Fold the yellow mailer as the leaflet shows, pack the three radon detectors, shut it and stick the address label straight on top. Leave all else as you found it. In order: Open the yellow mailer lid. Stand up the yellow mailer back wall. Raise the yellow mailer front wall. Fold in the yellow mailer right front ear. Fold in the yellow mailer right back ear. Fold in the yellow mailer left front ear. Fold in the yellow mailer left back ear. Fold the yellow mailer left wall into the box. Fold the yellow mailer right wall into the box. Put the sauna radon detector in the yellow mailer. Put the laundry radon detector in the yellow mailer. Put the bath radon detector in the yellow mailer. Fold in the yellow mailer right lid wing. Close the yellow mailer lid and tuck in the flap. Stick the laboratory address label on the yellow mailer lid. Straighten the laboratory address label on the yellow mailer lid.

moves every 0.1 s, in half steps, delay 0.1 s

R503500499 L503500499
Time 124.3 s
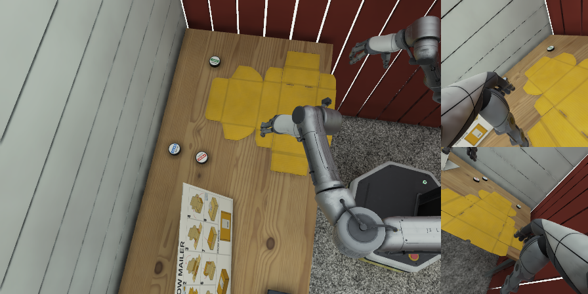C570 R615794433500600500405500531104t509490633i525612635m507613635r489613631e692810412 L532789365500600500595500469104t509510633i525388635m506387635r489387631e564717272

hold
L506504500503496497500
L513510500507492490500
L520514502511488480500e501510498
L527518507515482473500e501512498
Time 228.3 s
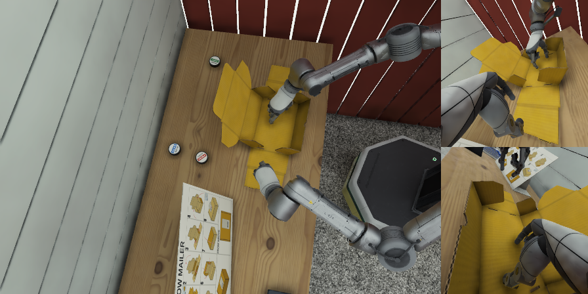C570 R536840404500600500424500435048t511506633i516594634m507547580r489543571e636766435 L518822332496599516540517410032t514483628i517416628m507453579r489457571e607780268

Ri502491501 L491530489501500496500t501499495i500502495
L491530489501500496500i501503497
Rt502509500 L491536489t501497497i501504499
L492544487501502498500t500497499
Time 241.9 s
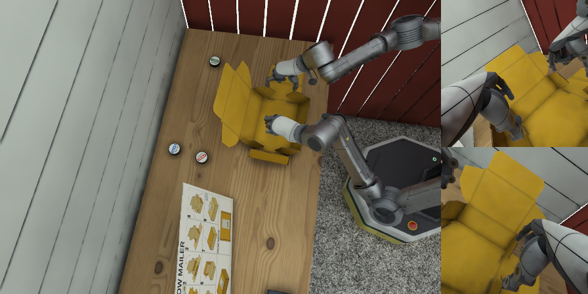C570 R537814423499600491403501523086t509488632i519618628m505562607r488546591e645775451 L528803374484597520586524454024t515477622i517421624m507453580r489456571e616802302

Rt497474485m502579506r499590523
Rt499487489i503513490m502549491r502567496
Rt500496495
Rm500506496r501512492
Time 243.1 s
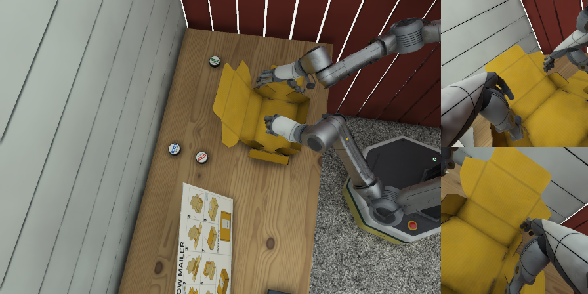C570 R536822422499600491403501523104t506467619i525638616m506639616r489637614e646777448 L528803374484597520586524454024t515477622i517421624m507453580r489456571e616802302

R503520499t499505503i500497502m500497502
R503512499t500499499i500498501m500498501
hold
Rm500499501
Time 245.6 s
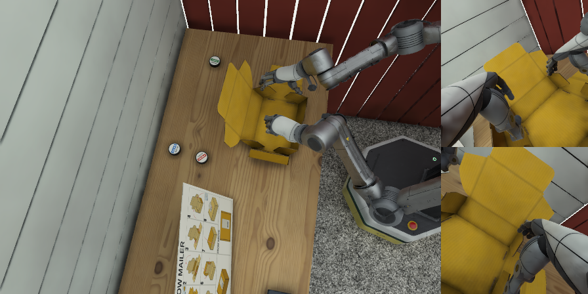C570 R537822422497600492403499523104t507478628i524627624m506629623r489627623e647778449 L528803374484597520586524454024t515477622i517421624m507453580r489456571e616802302

Rt498508503i500497502m500498501r500499501
Rt498508502i500497501m500497501r500499501
Rt498507502i500497501r500499501
Rt498506502m500497502r500498501
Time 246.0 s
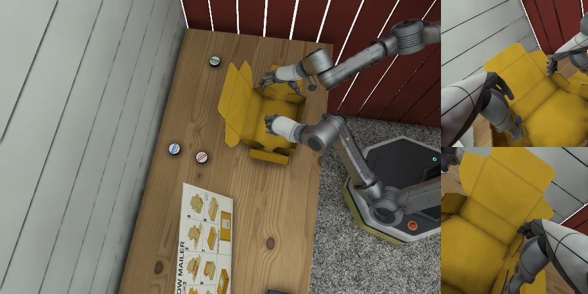C570 R537822422497600492403499523104t508484631i524623626m506628624r489626624e647778449 L528803374484597520586524454024t515477622i517421624m507453580r489456571e616802302

Rt498505501i500498501
Rt498504501
Rt498497498i501502499m500500501
Rt498492497i501505498m500501500
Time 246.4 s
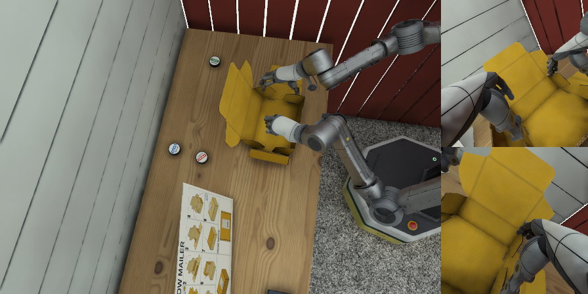C570 R537822422497600492403499523104t508487631i524621627m506627625r489625624e647778449 L528803374484597520586524454024t515477622i517421624m507453580r489456571e616802302

Rt498494497i500504499r500499501
Rt498498499i500501500m500499501
R504500499500498500500t499502500i500499501m500498501
Rt499504501i500498501m500497501
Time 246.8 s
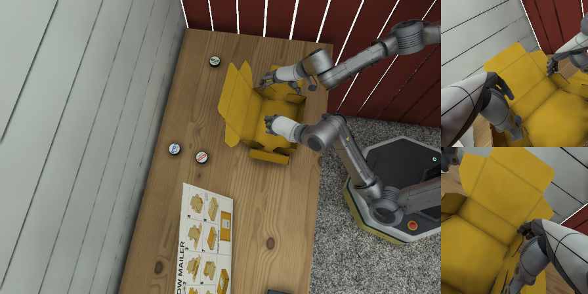C570 R537822422497600492403499523104t508481629i525625626m506628625r489624625e647778449 L528803374484597520586524454024t515477622i517421624m507453580r489456571e616802302

Rt499505501i500498501m500497501
R504500501499500502500t499506502i500497502m500497502r500499500
Rt499499499i500501500m500499501
R504500501t499498499i500501500m500499501r500498501
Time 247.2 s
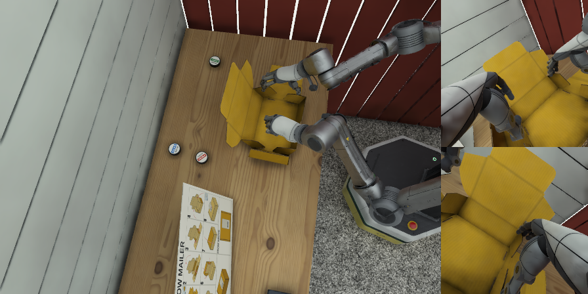C570 R537822422496600492402498522104t508484630i525622628m506627626r489623625e648779449 L528803374484597520586524454024t515477622i517421624m507453580r489456571e616802302

R503500499500498500500t499499499m500498501
R504498499t499502501i500499501
Rt499501500
Rt499501500m500498501
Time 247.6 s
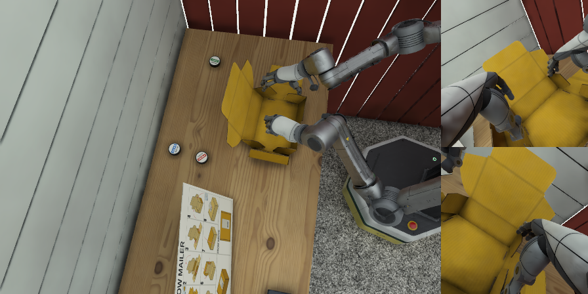C570 R538822422496600492402498521104t508483629i525623628m506626626r489622626e648779450 L528803374484597520586524454024t515477622i517421624m507453580r489456571e616802302

Rt499502500i500499500m500498501
R503502499t499506501i500495502m500495503r499497502
R504502499500498500500t499503500i500497502m500496503
R504504499t499501500
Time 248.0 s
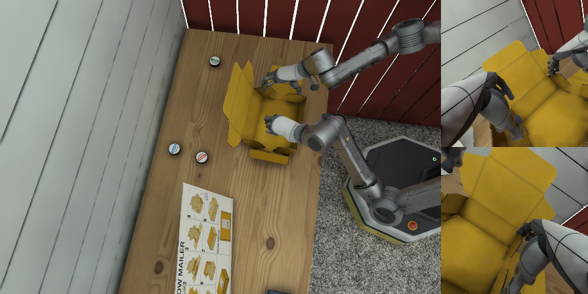C570 R538822422495600492402497521104t509487630i525619630m506625628r488619628e648779450 L528803374484597520586524454024t515477622i517421624m507453580r489456571e616802302

Rt499500500r500499501
Rt499500500
Rt499500500
Rt499500500
Rt499500500
Rt499501500
Rt499501500
Rt499501500
Rt499501500
Rt499501500
Rt499500500
Rt499500500
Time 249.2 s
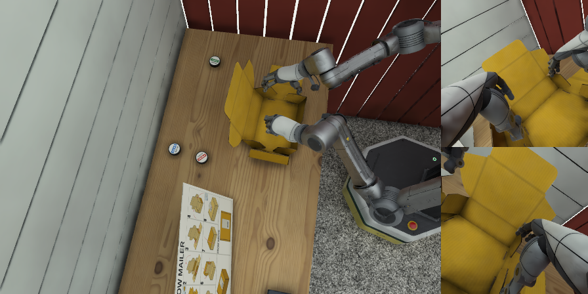C570 R538822422495600492402497520104t508486630i525619630m506625628r488619629e649779450 L528803374484597520586524454024t515477622i517421624m507453580r489456571e616802302

R504506501t499500500
Rt499501500
R504508499500498500500t499501500
R504510499t499501500
R506510500499498497500t499500500
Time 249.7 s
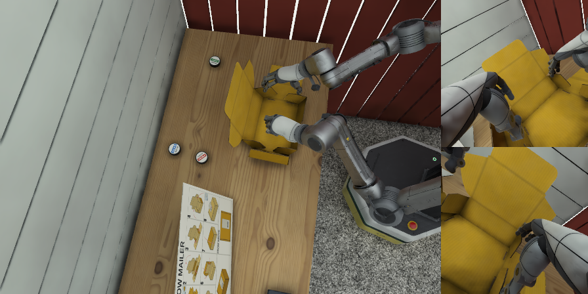C570 R538822422494600493402495519104t508486630i525619630m506625628r488619629e649780450 L528803374484597520586524454024t515477622i517421624m507453580r489456571e616802302

R506512500t499500500
R504512499499498496500t499500500
R504514499t499501500
R504514499t499501500
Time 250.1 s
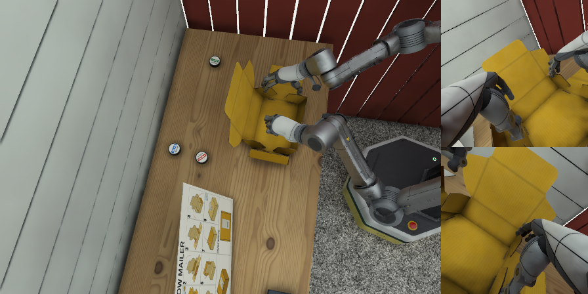C570 R538822422494600493402495518104t508486630i525619630m506626627r488619629e650780451 L529803374484597520586524454024t515477622i517421624m507453580r489456571e616802302

R506516500497498495500t499501500
R506516500t499500500
R506518500498498493500t499500500
R506518500499498491500t499500500
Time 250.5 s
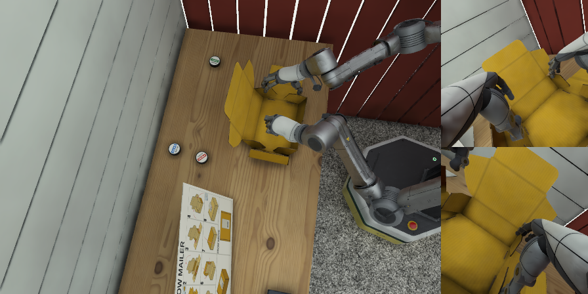C570 R539823422493599493402495517104t508486630i525619630m507628626r488619629e650781451 L529803374484597520586524454024t515477622i517421624m507453580r489456571e616802302

R506516500499496491500t499502500i500499500m500492503r500499500
Rt499503501i500498501e492490504
R504516501t499504501m500491504
Rt499504501i500498501
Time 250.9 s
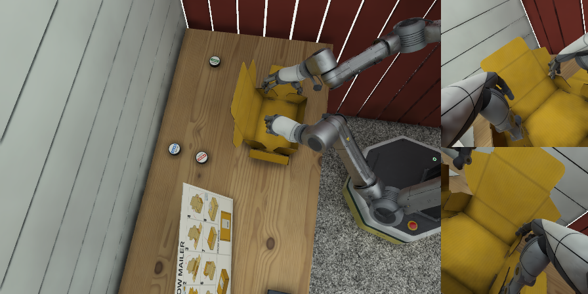C570 R539823422494600493401495515104t509489630i525618631m507628626r488617629e650780452 L529803374484597520586524454024t515477622i517421624m507453580r489456571e616802302

Rt499504501m499491504
Rt499505501i500498501m499490504
Rt498505501i500497501
Rt498505501i500497501m499489505r500499501
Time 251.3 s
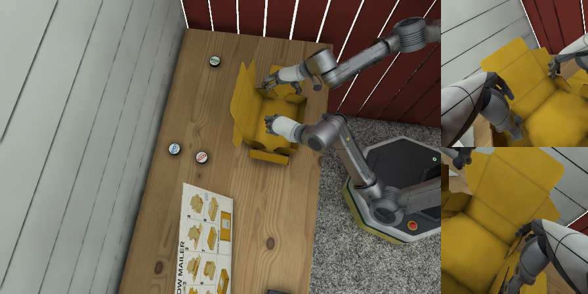C570 R539823422494600493401495515104t509493632i524615632m507628626r488617629e650780452 L529803374484597520586524454024t515477622i517421624m507453580r489456571e616802302

Rt498505501i500497501
R506514500t498505501m499488505
R506512500t498504501i500498501
Rt498503500m500488505r500499500
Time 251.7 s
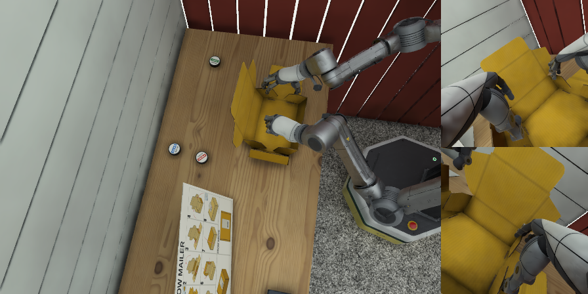C570 R539823422493600493401495515104t510498633i524612633m507627627r488617630e650780452 L529803374484597520586524454024t515477622i517421624m507453580r489456571e616802302

R504510501t498503500i500498501r500499501
R504510501t498507502i500494503m500485507r500497502
R504510501t498506502r500495501
R504510501t499513502i500488503m499479506r500492501
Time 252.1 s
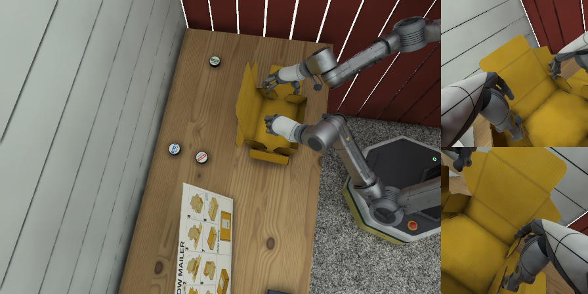C570 R539822422494600493401495515095t511504635i524607636m507621631r489613631e650780452 L529803374484597520586524454024t515477622i517421624m507453580r489456571e616802302

R504512501t499511501r500490500
R504512501t499508501i500493501r500494500
R504510501t499505499i500495500m500492502
Rt498502499i500497500
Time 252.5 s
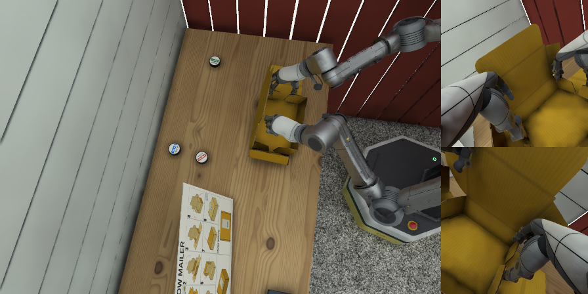C570 R539822422495600493401496515068t512514636i524597637m507600634r489604631e650779452 L529803374484597520586524454024t515477622i517421624m507453580r489456571e616802302

R502506501t498494499i500503499m500502501r500501500
R502504501t497484498i500509498m500506501r500502500
R502502501t497479498i501513498m500509501r500505500
R502500501t499490498i501504499m500505501r500499500
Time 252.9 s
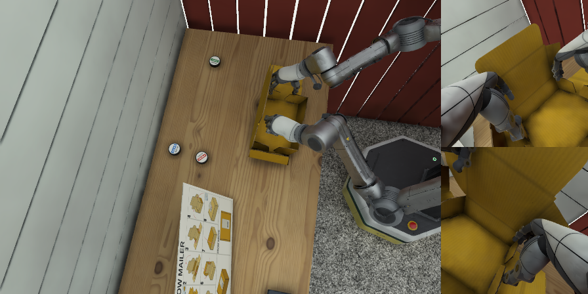C570 R539822422496600492401497515086t510500634i525604636m507601635r489607631e649779452 L529803374484597520586524454024t515477622i517421624m507453580r489456571e616802302

R502500501t499494499i500503500m499508501r500501500
Rm499507501r500501500
R502500501t499494500i500506500m499511501r500506500
R502500501t500499500i500501500m500505500r500501500
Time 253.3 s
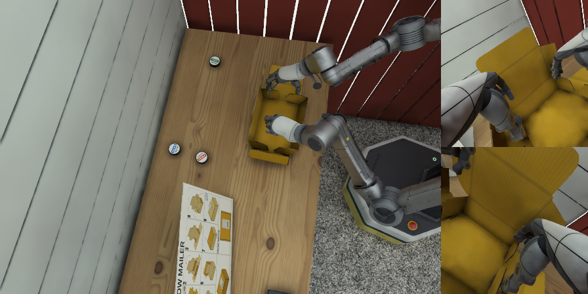C570 R539821422496600492401497515100t509493633i525609636m506611635r489609631e649778453 L529803374484597520586524454024t515477622i517421624m507453580r489456571e616802302

R502498501t500497500i500503500m500506500r500503500
R500496500t500498500i500503500r500503500
R497490501499500497500t499494498i500507498m500506498r500507498
R496486501t500499500i500501500m500499500r500502500
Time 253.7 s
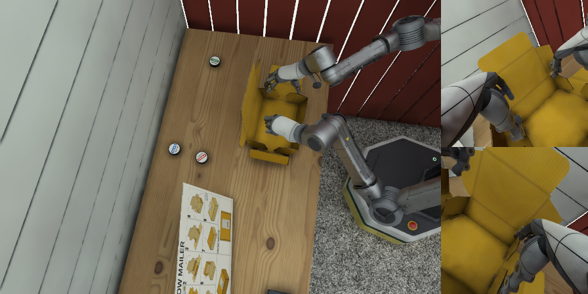C570 R539820422497600492401499515104t509489633i525614634m506617635r488614631e648778453 L528803374484597520586524454024t515477622i517421624m507453580r489456571e616802302

R493484502499500497500t499495498i500503498m500500498r500504498
R492484504t500500499i500500499m500497500r501500500
R491484503499500497500t500500499i500501500r500500499
R493488502t500504502i500498501r500496502
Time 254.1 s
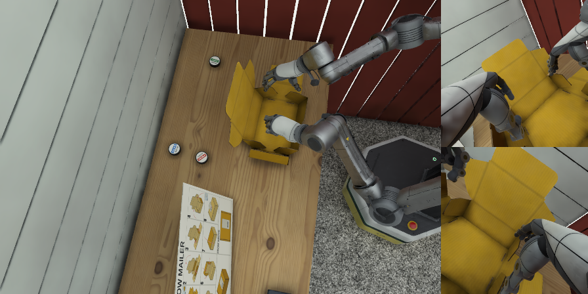C570 R537817422499600491401501515104t508487631i525615633m506616634r489616630e646775452 L528803374484597520586524454024t515477622i517421624m507453580r489456571e616802302

R493488502501502498500t500508503m500499500
R493486502501502498500t499490496i500497501r500501500
R491486501499500497500t498484493i500499500m500495501r500498500
R493488502t499488494i500499500r500495500
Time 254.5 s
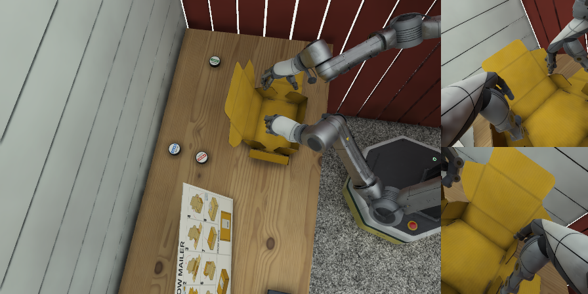C570 R535814423501600491401502516104t508482629i525608636m506614634r489614631e643772451 L528803374484597520586524454024t515477622i517421624m507453580r489456571e616802302

R493488502501500498500t500500499i500499499r500495500
R493486502501500498500t501508503m500495500r500495500 L510502507503502499500
R493486502t501509505i501504498m500495500r500495500 L527506526510504495500
R492488504499500497500t501508504i501503498m500494500r500494500 L545514544518506491500t500499500i500502499
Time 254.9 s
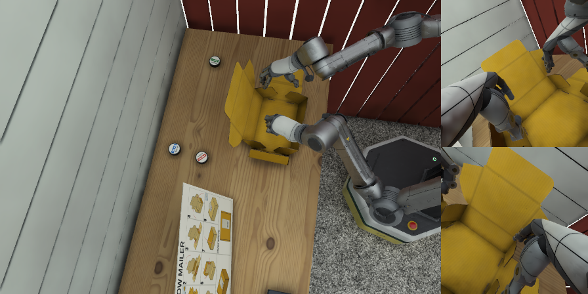C570 R533812423502600491401504516104t508485631i524603637m506607635r489606631e641769450 L531803376486596523586524454024t515477622i517421624m507453580r489456571e618803303

R492490504t501509503i501509497m501494500 L558520556523506488500t500496500i500505499m500500499r500500498
R492492504t501510502m501495500r500495500 L564522563527508488500t500499500i500501500m500500501r500501500
R493496502t502510501m500495500 L567522566530508486500t500497500i500503500m500501500r500500499
R491498501500500500500t502510500i500506498m500495500r500495500 L567522566528510486500t500500501i500499500m500500501r500500501e554528534
